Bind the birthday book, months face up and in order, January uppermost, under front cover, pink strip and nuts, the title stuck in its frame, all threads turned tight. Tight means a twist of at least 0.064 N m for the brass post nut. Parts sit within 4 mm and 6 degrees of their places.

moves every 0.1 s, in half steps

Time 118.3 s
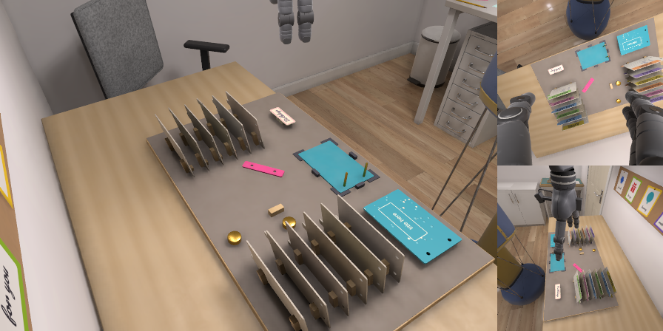C541 R515557416501600500514500401152t500408677i515590678m485590678e567452513

R502498498
B497497505
B489490517
B479479533
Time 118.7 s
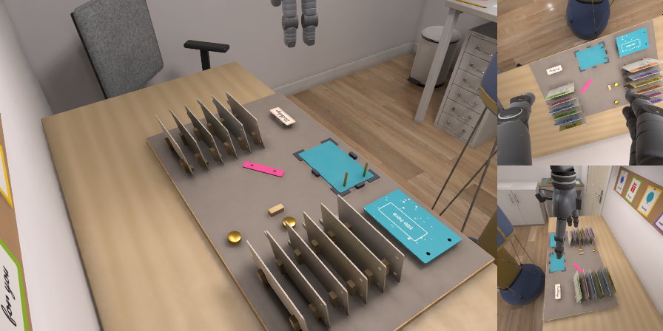C541 R517557414501600500517500401152t500408677i515590678m485590678e567452513

B470469548
B464461560
B460457567
B458455570
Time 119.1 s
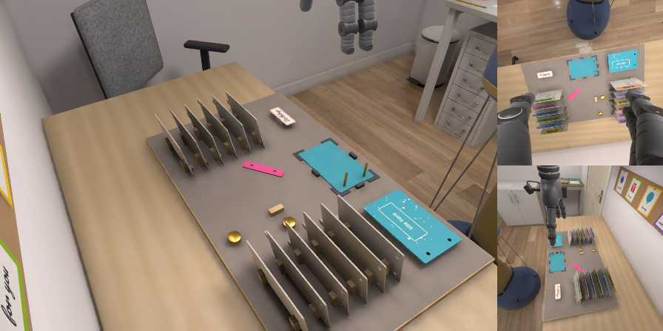C541 R535556404501600500534500406152t500408677i515590678m485590678e566452510

R500500494 B459456568
B462460562
B469467551
B477477537
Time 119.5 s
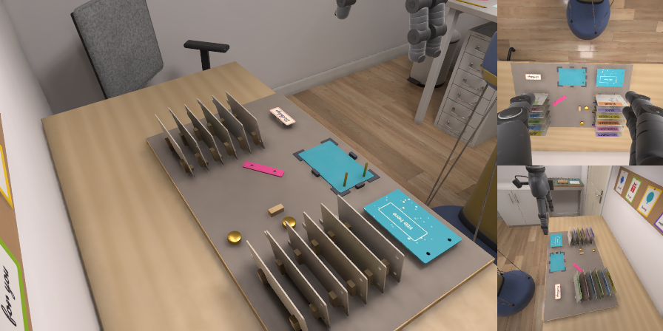C541 R553556396501600500549500413152t500408677i515590678m485590678e565452505

B487488520
hold
hold
hold
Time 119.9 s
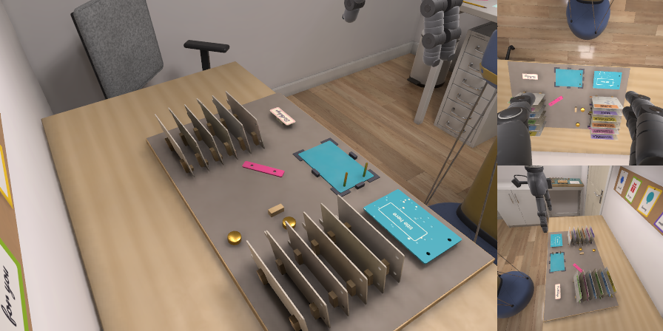C541 R555557394501600501551500414152t500408677i515590678m485590678e565452503

hold
R506496504
Rt500498499i500502499m500502499
Rt500490494i500510495m500510495
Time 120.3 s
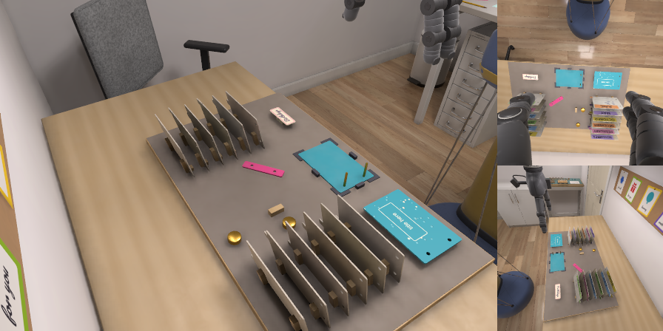C541 R555557395501600500551500414152t500407676i515591678m485591678e565452504

Rt500480487i500520488m500520488
Rt500477483i500524484m500524484
Rt500481485i500519486m500519486
Ri500511492m500511492
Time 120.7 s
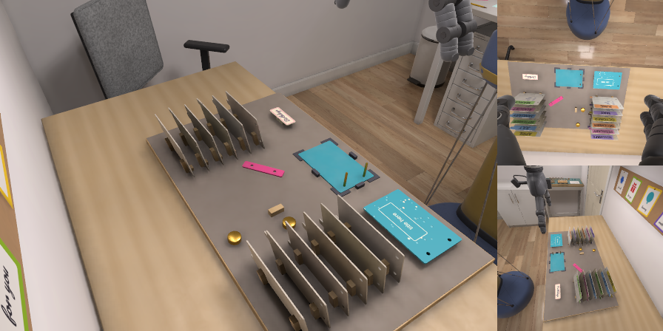C541 R555557395501600501551500414152t500382658i515616662m485616662e565452504

Rt500497496
hold
Rt500503502i500499500m500499500
R497504488498500504500t500511510i500490506m500490506
R488516471495500508500t500511510i500487508m500487508
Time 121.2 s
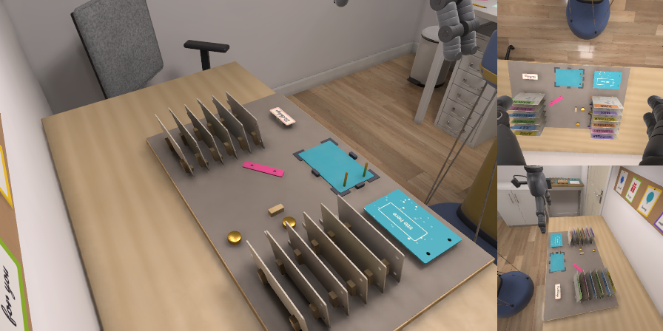C541 R554557394500600500551500414152t500384659i515616662m485616662e565453504

R480532450491502511500t500511510i500488509m500488509
R471546434489502515500t500511508i500489508m500489508
R466552425487502519500t500506504i500494504m500494504e479528456
R464554421484502521500i500498501m500498501e481528454
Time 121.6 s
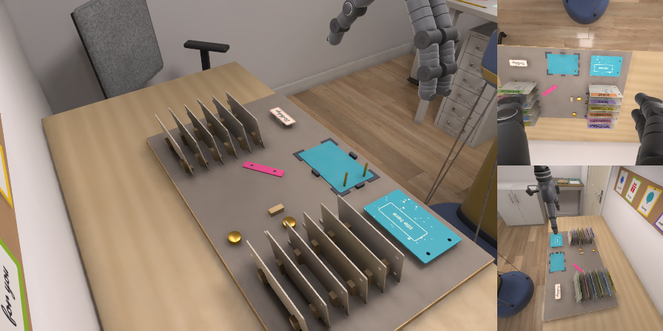C541 R548566381491599493550499413152t500398671i515602671m485602671e561457495

R466552421482502523500t500506503i500495502m500495502e482532452
R464554423482502523500t500502501i500497502m500497502e480536450
R464554423484502521500t500506503i500495503m500495503e482538446
R464556421484502521500t500513506i500489505m500489505e482540444
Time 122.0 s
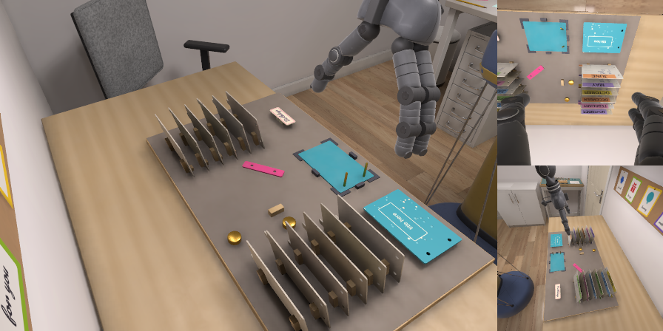C541 R539578365476596484549497413152t500402672i515598673m485598673e559463484

R464556421484502523500t500498499i500501500m500501500e484542441
R464554421482502523500i500503499m500503499e486542441
R464554421484502523500e489544437
R464554423484502523500t500497499e489548435
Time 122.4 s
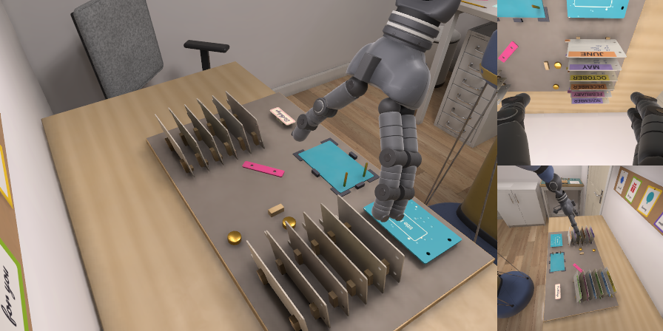C541 R532588350464590475548495412152t500401672i515597674m485597674e557471471

R466558425484502521500e489552435
R469566431485502519500e489558435
R476564450489502515500e490554447
R488556473493502510500e489546465
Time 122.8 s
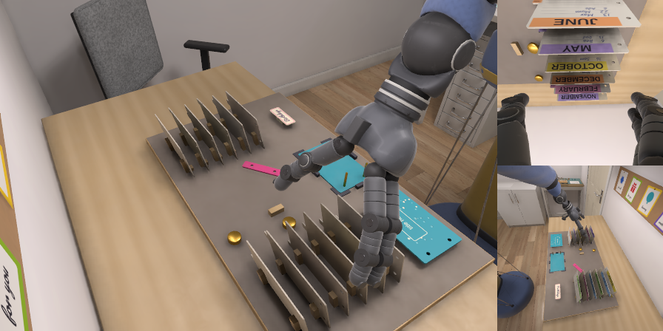C541 R523603334452582468547493412152t500400672i515598674m485598674e556481458

R499536490
hold
R504502500
R502498500
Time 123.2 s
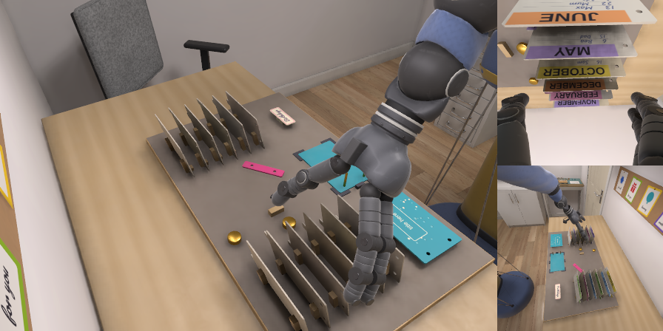C541 R523608333450580467546493412152t500400672i515598674m485598674e555484456

hold
hold
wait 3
R504496498
R506494498
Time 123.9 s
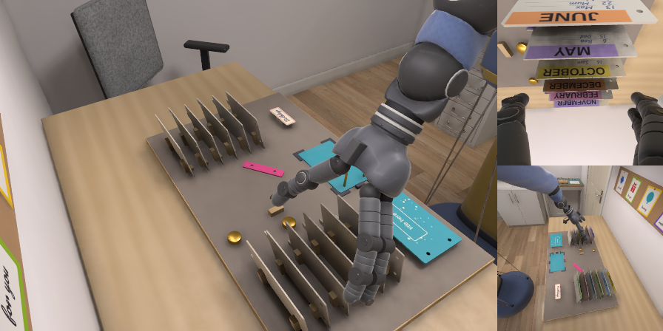C541 R523608333450580467546493412152t500400672i515598674m485598674e554485456

hold
hold
hold
R502512498t500508504i500494503m500494503
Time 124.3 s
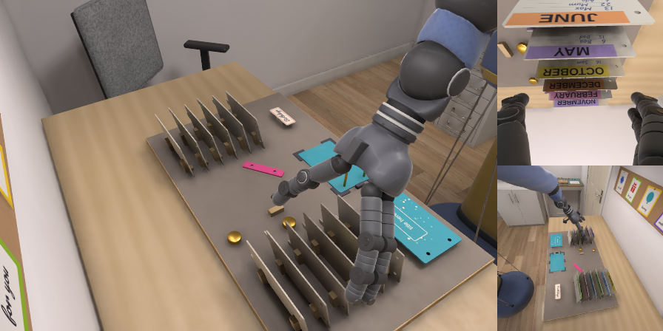C541 R523608333450580467546493412152t500400672i515598674m485598674e555484456

R500526496500500502500
R500536494i500495503m500495503
R500534494498498502500i500496502m500496502e493526485
R500530494i500496502m500496502
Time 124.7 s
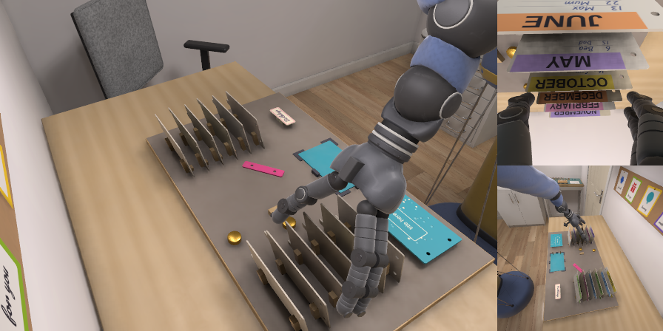C541 R523615332450579466547493412152t500408676i515592677m485592677e553489453

R500522496498500502500t500501501i500496501m500496501
R502512498t500503500
Rt500504502i500496502m500496502
Rt500502500i500499500m500499500
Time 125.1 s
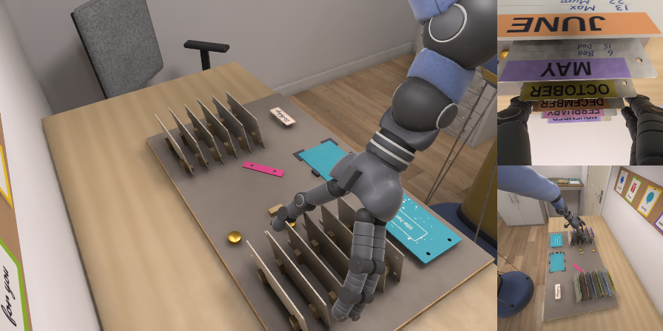C541 R522618332449579466547492412152t500411677i515587679m485587679e553491452

Rt500505502i500496501m500496501
Rt500499499i500501499m500501499
Rt500495496i500501498m500499500
Rt500496497i500496500
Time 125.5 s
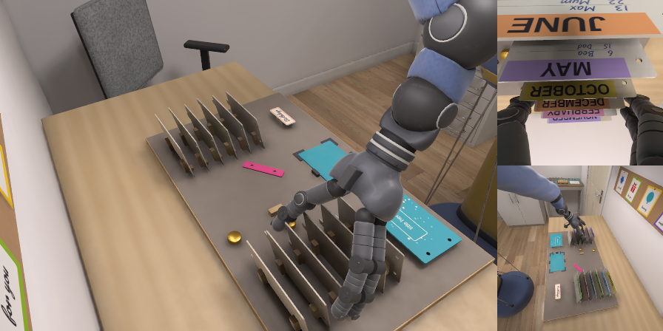C541 R522618332449579466547492412152t500410676i515586678m485586679e553491452

Rt500500499i500494501m500499500
Rt500505501i500492501
Ri500493501
Rt500505501i500494500
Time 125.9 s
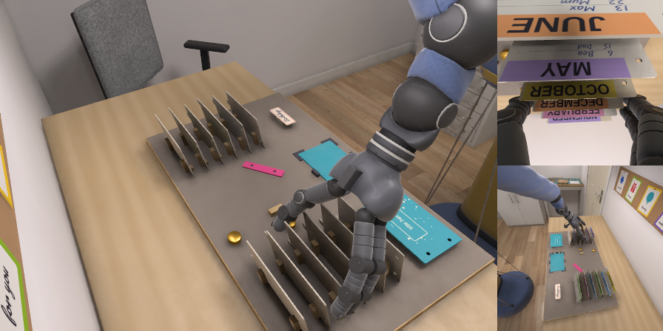C541 R522618332449579466547492412146t500413676i515578679m485585679e553491452

Rt500505501i500493500
Rt500505501i500491501
Rt500506501i500488502
Rt500508502i500485502
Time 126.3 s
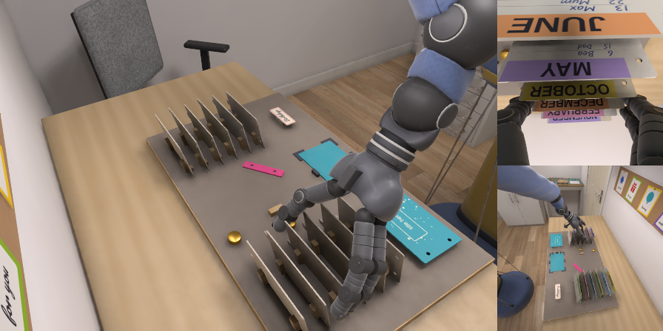C541 R522618332449579466547492412144t500414675i515576679m485585679e553491452

Rt500511503
Rt500512503
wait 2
R502494498
R500484498
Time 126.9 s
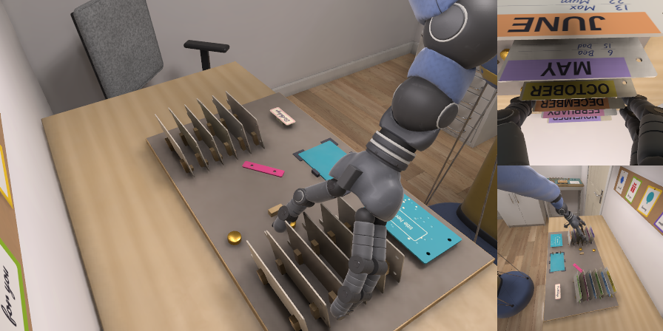C541 R522617332449579466547492412143t500415676i515577678m485585679e553491452

R496460496
R492436493e509474511
R491416491e515462513
R494406494e517458517
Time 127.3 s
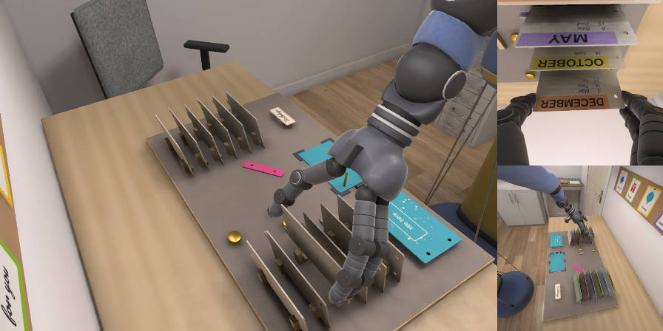C541 R521607330449579466547492412143t500415676i515577678m485585679e555485454

R502398506e516454527
R510402523e513450539
R526430556e504454556
R538466583e495464570
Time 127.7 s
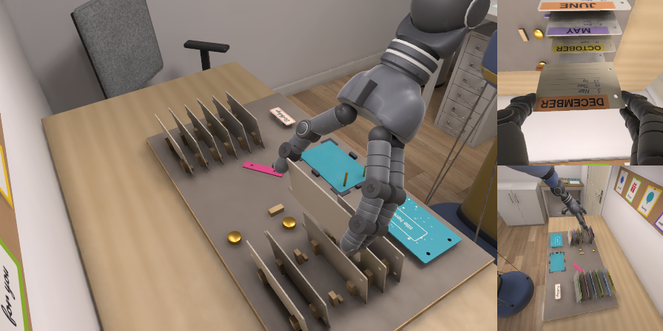C541 R523588338449579466547492412143t500415676i515577678m485585679e558473464

R542490602e488476577
R544498604e488480579
R546502604e490482577
R546508604502500498500e490484575
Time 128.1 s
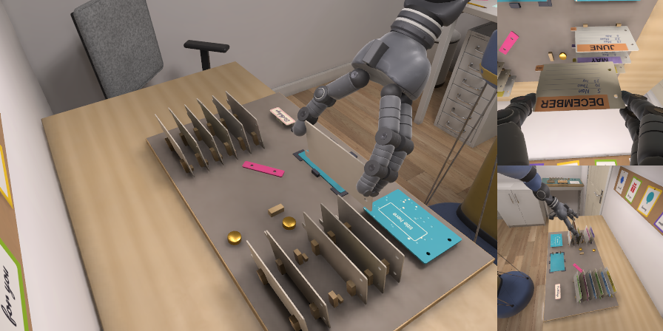C541 R531587357449579465547492412143t500415676i515577678m485585679e557467481

R546514602504500496500e491490571
R544524602504500494500e489498567
R545532600504500494500
R543536598507500492500
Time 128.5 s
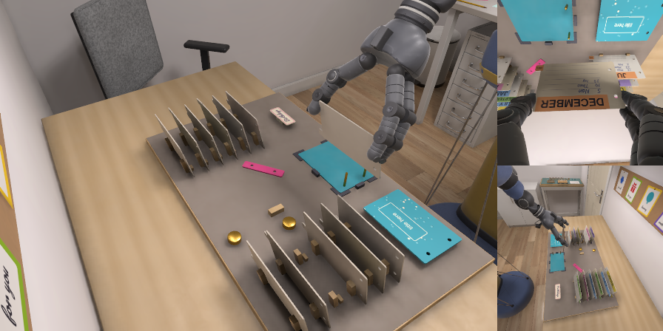C541 R541592381451581466547492412143t500415676i515577678m485585679e555465496

R543538598507500492500e485512561
R541538595507500492500e487512561
R543542594507500490500e485516561
R538546585507502490500
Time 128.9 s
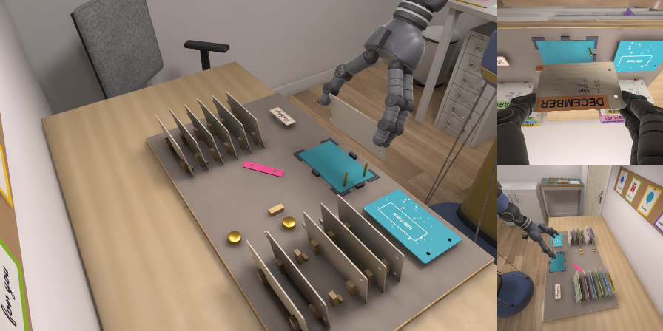C541 R548600399455584469547493412143t500415676i515577678m485585679e552467508

R514554549509502489500
R487564509511500485500e453572512
R458558477513500481500e443590506
R440546465514500479500e456574497
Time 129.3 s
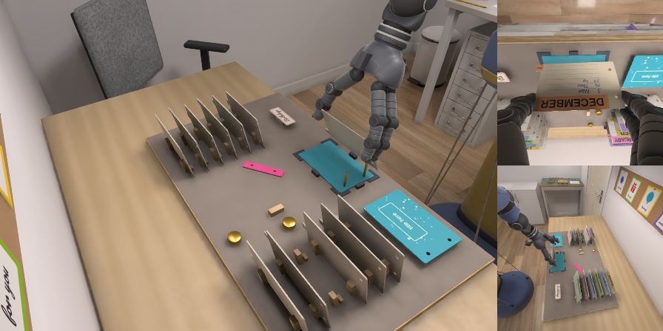C541 R545613403466591476546494411143t500415676i515577678m485585679e545479511

R444542468512500479500
R460550475511500481500
R473550488509500485500
R484540497507500488500
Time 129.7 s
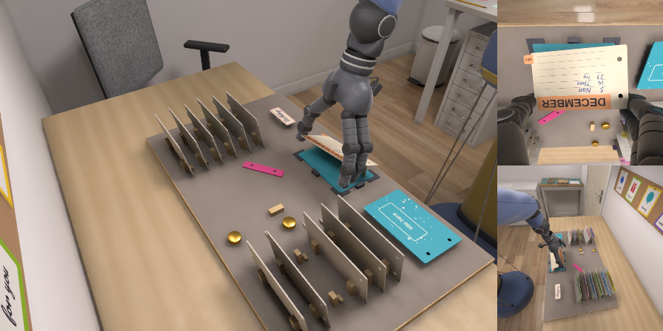C541 R536624399479596484545495411140t500417676i515574678m485585679e539489507

R492522503
hold
hold
hold
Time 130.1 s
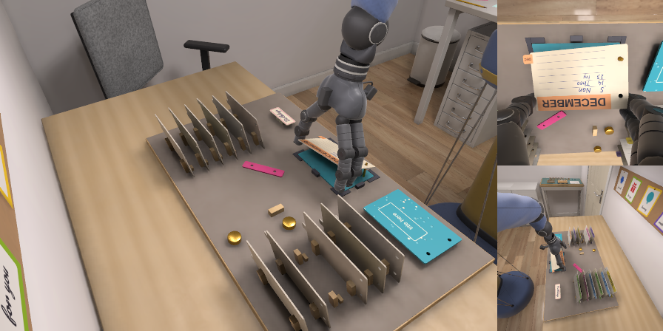C541 R536626399480597484545495411140t500417676i515574678m485585679e538492507

hold
R502498498
hold
hold
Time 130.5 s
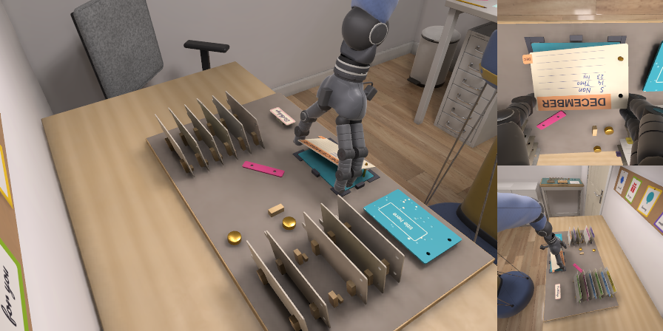C541 R536626399480597484545495411140t500417676i515574678m485585679e538492507

R504502500500506500500
R504508502500512500500e499504490
R504510504500512500500
R504508502500508500500
